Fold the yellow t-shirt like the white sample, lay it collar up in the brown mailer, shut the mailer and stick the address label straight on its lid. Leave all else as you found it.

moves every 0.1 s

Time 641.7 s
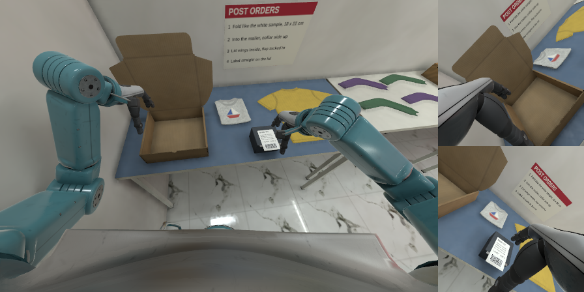C556 R553602328500600500501500600096t515488623i521606624m504606625e610582268 L441586336500600500499500400096t515512623i521394624m504394625e413594275

hold
B501498500
B502494501
B505487502
B508481503
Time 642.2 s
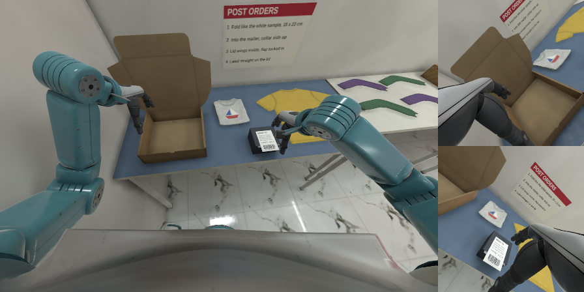C556 R553602328500600500501500600096t515488623i521606624m504606625e610582267 L441586336500600500499500400096t515512623i521394624m504394625e412594275

B510474503
B512468504
B514463505
B516458506
B518454506
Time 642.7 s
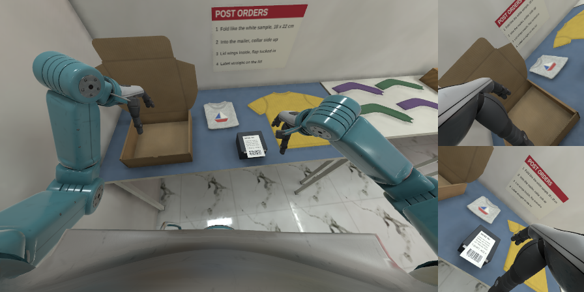C556 R553602328500600500501500600096t515488623i521606624m504606625e608582267 L441586336500600500499500400096t515512623i521394624m504394625e410594275

B520449507
B522445508
B523442508
B524440508
B525437509
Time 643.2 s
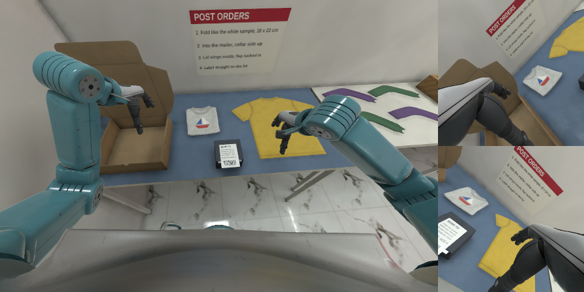C556 R553602328500600500501500600096t515488623i521606624m504606625e607582266 L441586336500600500499500400096t515512623i521394624m504394625e409594274

B525435509
B526434509
B526434509
B526434509
B526435509
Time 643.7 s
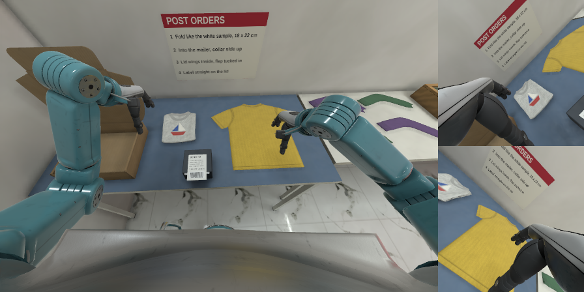C556 R553602328500600500501500600096t515488623i521606624m504606625e607582266 L441586336500600500499500400096t515512623i521394624m504394625e409593274

B525436509
B524438508
B523441508
B522445508
B520448507
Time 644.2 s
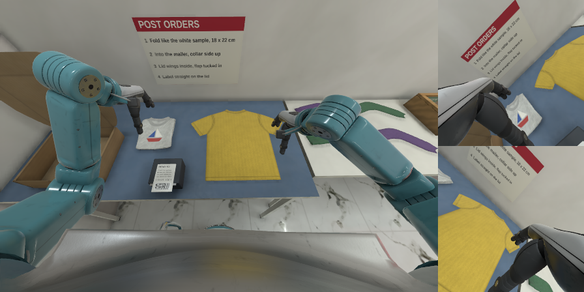C556 R553602328500600500501500600096t515488623i521606624m504606625e607582266 L441586336500600500499500400096t515512623i521394624m504394625e410593274

B519452506
B517457506
B515462506
B513467505
B511473504
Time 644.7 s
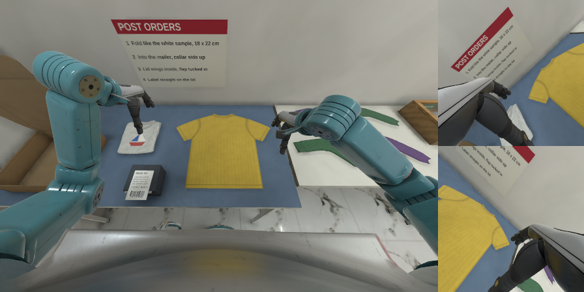C556 R553602328500600500501500600096t515488623i521606624m504606625e609582267 L441586336500600500499500400096t515512623i521394624m504394625e411593275

B508479503
B505485502
B503491501
hold
hold
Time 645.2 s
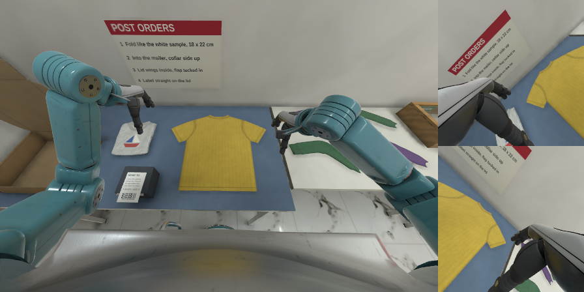C556 R553602328500600500501500600096t515488623i521606624m504606625e610582268 L441586336500600500499500400096t515512623i521394624m504394625e412593275

hold
hold
hold
hold
hold
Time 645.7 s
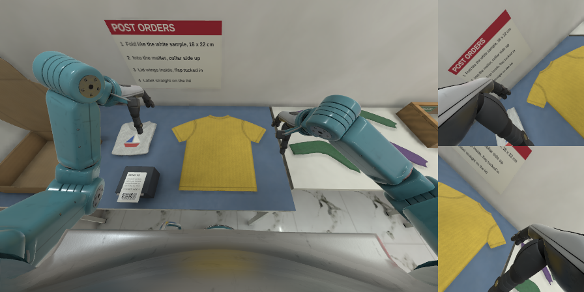C556 R553602328500600500501500600096t515488623i521606624m504606625e610582268 L441586336500600500499500400096t515512623i521394624m504394625e413594275

R479506496t500504501i500497501m500496500 L501509510500498500500t500497501i500503501m500504500e493497499
R458511492500499500500t500509501i500491501m500491500 L502518520500495500500t500491501i500509501m500509500e493497499
R449514490t500511501i500489501m500488500 L501523524500494500500t500488501i500511501m500512500e499500500
R451514490500499500500t500512500i500488500m500488500 L502522523500494500500t500488500i500512500m500512500
R453514490500499500500t500512500i500489500m500488500 L504521522500494500500t500489500i500511500m500512500
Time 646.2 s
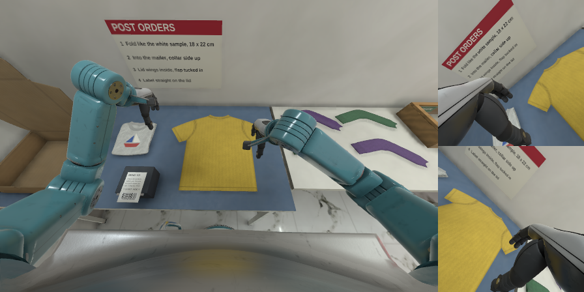C556 R532608323500600500500500600076t515501624i521592625m504593625e596590274 L442596346500600499508499400076t515499624i521408625m504407625e412593275

R454514490500498500500t500512500i500489500m500488500 L503521522501493500500t500488500i500511500m500512500
R456514491t500507500i500489500m500488500 L502522521501494500500t500493500i500511500m500512500
R457514491t500506500i500496500m500495500 L502522519501494500500t500490500i500505500m500502500
R459514491500499500500t500504500i500496500m500496500 L502521518501494500500t500499500i500501500m500501500
R461515491t500504500e471505502 L502520518500494500500t500496500i500502500m500502500
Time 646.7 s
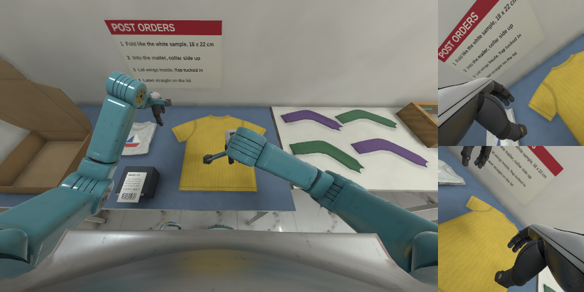C556 R509615319501600500498500600054t515512624i521581626m504581625e576596277 L443607357500600500519500402055t515488624i521418626m504417625e417595277

R463515492500498501500t500505500i500495500m500497500e473504501 L502520517500494500500t500490499i500509499m500506499
R465514493t500501500i500499500m500499500e473504500 L502520516501494500500t500499500i500502500m500502500
R466515493 L502521515501494500500t500493500i500505500m500503500
R467514493500499500500t500499500 L502520515500494500500t500504500i500497500m500499500
R470515493500498500500 L502520513500494500500
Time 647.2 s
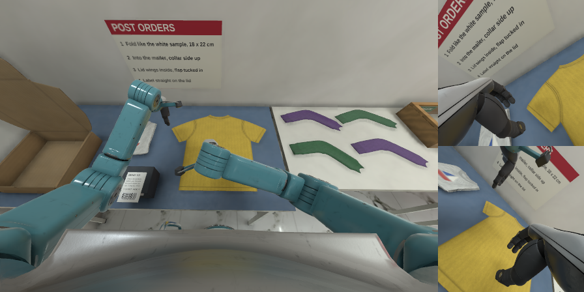C556 R491623315500600500495500600050t515514624i521579626m504579625e562598277 L444618365500600499530499405045t515483624i521423625m504421625e423595279

R472515493 L501519512501494500500i500497500m500499500
R473515493 L501519511501494500500
R474514494500499501500e483496502 L501519511500494500500
R477514495500498500500e487492508 L502520510500494500500
R479514495e488491509 L502520509500494500500e504497505
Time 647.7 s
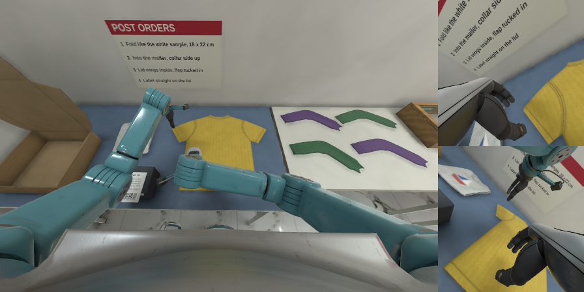C556 R477631312501600500493500600050t515514624i521579626m504579625e551597277 L445628371500600500540500408050t515486624i521421625m504421625e428595281

R480515495e487492507 L501519507501495500500e499496505
R481515495e487492506 L500518507501496500500e500496504
R483515495e488493505 L501519506500497500500
R484515496e487496501 L501518506500497500500
R486515497 L501518505500497500500
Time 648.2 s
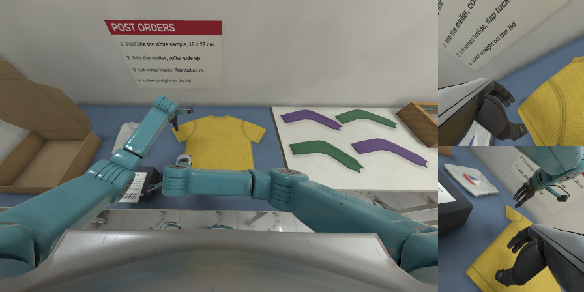C556 R468639309501600500493500600050t515514624i521579626m504579625e544594280 L445638374500600500547500411050t515486624i521421625m504421625e430593283

R487515496 L500518504500497500500
R488515496 L501518504500497500500
R490515497 L500516503501497500500
R494509498 L501510502
hold
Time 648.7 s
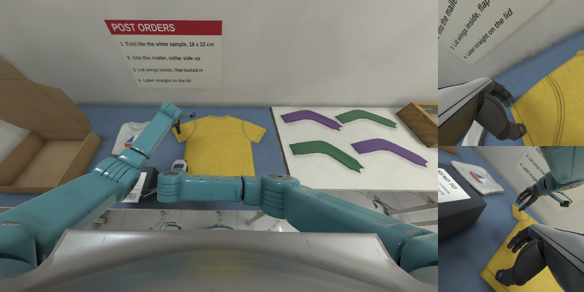C556 R463646308501600500493500600050t515514624i521579626m504579625e538594276 L445646376500600500550500414050t515486624i521421625m504421625e434592285

L500500500
hold
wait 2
R500501500 L500501500
R500504500 L501504499
R499508500 L503508497
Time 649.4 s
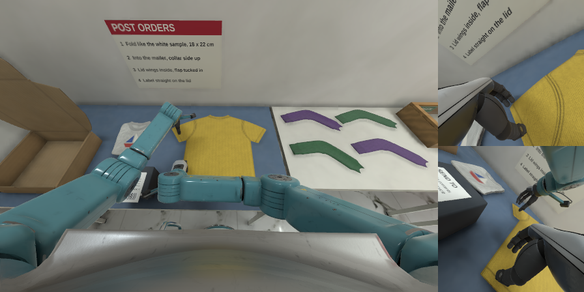C556 R463647308500600500493500600050t515514624i521579626m504579625e538595276 L446647375500600500550500414050t515486624i521421625m504421625e434593285

R499511500 L504510496
R500511500 L504511496
R500507500 L502508498
R500504500 L501505499
R500503500 L500503500
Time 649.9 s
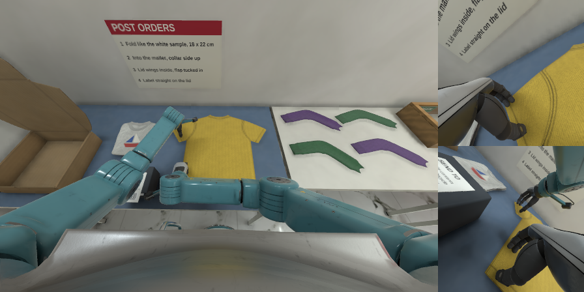C556 R463651308500600500493500600050t515514624i521579626m504579625e538595275 L447651374500600500550500414050t515486624i521421625m504421625e435594284

R500504500 L500504500
R500504500 L500503500
R500503500 L500503500
R500503500 L500503500
R500504500 L500504500
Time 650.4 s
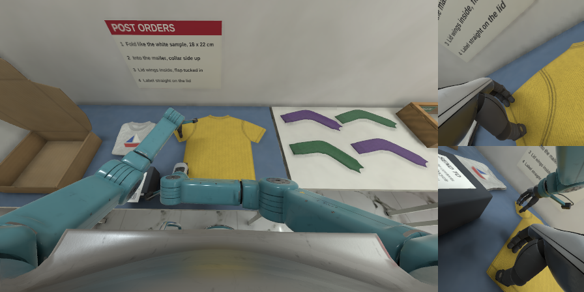C556 R463652308500600500493500600050t515514624i521579626m504579625e537596275 L447652375500600501550501414050t515486624i521421625m504421625e435594284

hold
Rt500501500m500501500 Li500499500
L500504500499500500500
R500503500
Lt500499501
hold
Lm500499501
Lt501498500
Rt501501500 L499505499
R501503501t501505500i500495500m500496501 Lt501494500i500505500m500505500
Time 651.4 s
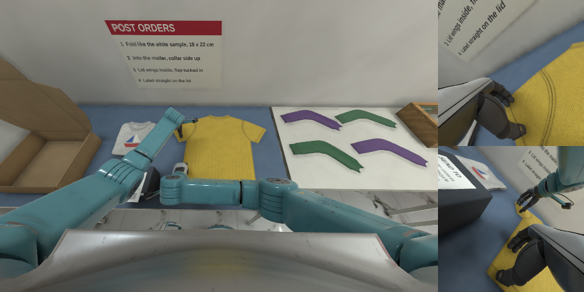C556 R463652308500600500493500600050t515514624i521579626m504579625e537596275 L447652375500600500550500414050t515486625i521421625m504421625e435593284

R501503502 L499504499
R500503503t500505500i500495500m500495500 Lm500505500
R500504502t500505500i500494500m500495500 Lt500495500i500505500m500505500
R501504502i500494500m500495500 Lt500495499i500505500m500505500
R501503503t500504500i500494500m500495500 Lt500494499i500505500m500505500
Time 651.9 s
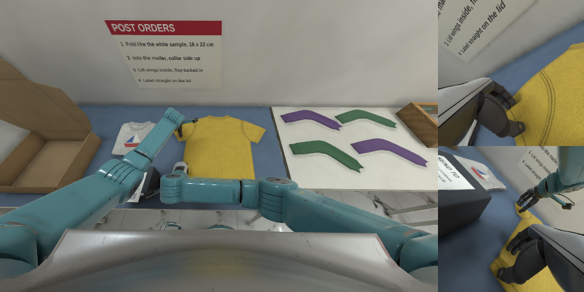C556 R463652309500600500493500600038t515519624i521571626m504572625e537595275 L447652375500600500550500413037t515481625i521428625m504429625e435593284

Rt500504500i500494500m500495500 Li500505500m500505500
R501504503500500500500t500505500i500494500m500495500 Lt500496500i500505500m500505500
Ri500494500m500495500 Lt500496500i500505500m500505500
R502504503t501505500i500493500m500495500 L500505499t500496500i500505500m500505500
R502503503t501506500i500493500m500495500 Lt500495500i500505500m500505500
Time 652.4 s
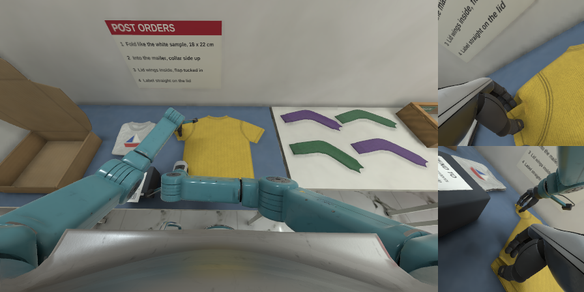C556 R463652310500600500493500600026t515523625i521563626m504565625e537595275 L447652375500600501550501414026t515477624i521435625m504436625e435593284

R502504503i500493499m500495500 Li500505500m500505500
R501504503t500506500i500492499m500495500 Lt500495500i500505500m500505500
R501504503t500506500i500493499m500495500 L499504499t500494500i500505500m500505500
R501503504t500506500i500494500m500495500 Lt501494500i500505500m500505500
R502503504t500507500i500495500m500495500 Lt501493500i500505500m500505500
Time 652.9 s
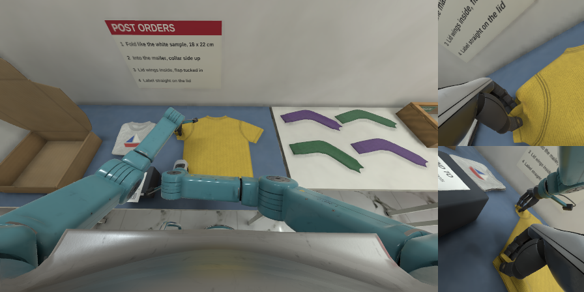C556 R463652311500600500492500600012t515529625i521554626m504558625e537595275 L447652375500600500550500413014t515472625i521442626m504443625e435593284

R501504504t500507500i500495500m500495500 Lt501493500i500505500m500505500
R501504504t500507500i500494499m500494500 L499505499t500493499i500506500m500505500
Rt501508499i500494498m500494499 Lt500492499i500506500m500505500
R502503502t501503499m500494500 L499504499t500492499i500506499m500505500
Rm500494500 Li500506499m500505500
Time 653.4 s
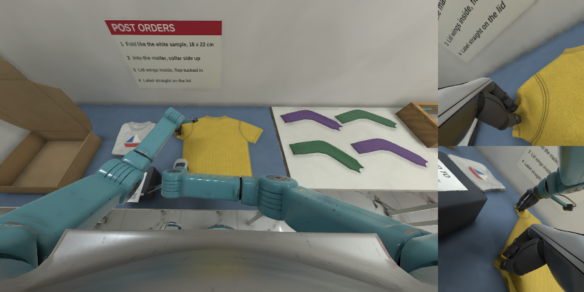C556 R463651312500600500492500600003t515533625i521550625m504551626e537594276 L447652375500600500550500414002t515466625i521449626m504450626e435593284

R502504501t501510498m500498499 Lt501492498i500506498m500502499
Rt502525492i498488495m501495496 L499505499t503477492i499515494m500507496
Rt504536484i497480490m501492493 Lt504465484i497522489m501511493
Rt505538481i497475487m501489493 Lt505461481i495524487m501513493
Li493521489
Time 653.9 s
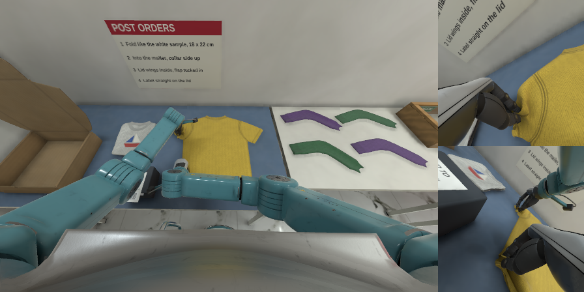C556 R463652312500600500493500600000t516536625i521550625m505550625e537594276 L447652375500600500550500413000t514465625i522453625m504452625e435593284

Lt506461481i495523488
Li496523487m501512493
Rt504537481m500488494
hold
R501502500 L499502499
R501499499500500502500t504538481 L499496499500502500500
R502496498499500505500 L500489500500505500500
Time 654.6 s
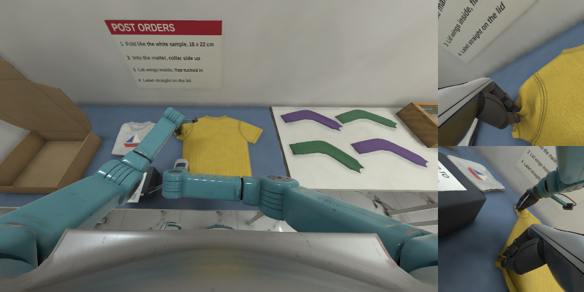C556 R463651312498600500493500600000t516536625i522550625m505550625e538595275 L447651374500600500548500412000t513464625i521452625m504452625e435594283

R503493498499500506500 L503484500500506500500
R503492497500500506500 L505483500500505500500
R502492497500500506500 L506484500500505500500
R503493498499500506500 L507485500500505500500
R504493498499500506500e513500504 L507486500500506500500
